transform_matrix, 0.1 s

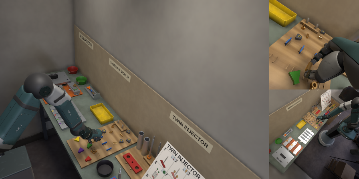R 186 -479 66, 19 1 -98, -4 -100 -2, 10, tips 15 29 125, 15 64 126, 7 44 66. Base. Camera -611 -95 1069, 64 -51 -57, -56 -82 12
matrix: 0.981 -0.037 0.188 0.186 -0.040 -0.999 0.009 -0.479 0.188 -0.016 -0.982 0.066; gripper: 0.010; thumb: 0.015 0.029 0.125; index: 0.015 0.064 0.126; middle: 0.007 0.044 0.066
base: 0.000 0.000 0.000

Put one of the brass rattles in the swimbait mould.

matrix: 0.982 -0.037 0.186 0.187 -0.040 -0.999 0.008 -0.478 0.185 -0.016 -0.983 0.066; gripper: 0.000; thumb: 0.015 0.036 0.124; index: 0.016 0.059 0.124
base: 0.045 0.000 0.002
